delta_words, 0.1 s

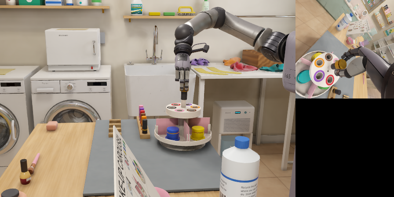R 132 259 1153, 0 100 2, -16 2 -99, 36, tips 13 14 105, 20 64 105, 5 63 105, -9 34 55. Base. Camera 486, 0 26 97, 100 -1 0

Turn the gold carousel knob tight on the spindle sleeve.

R right 0 tipnear 1 ccw 34 close 2t500503499i500498500m500498500r500500500 B500500500
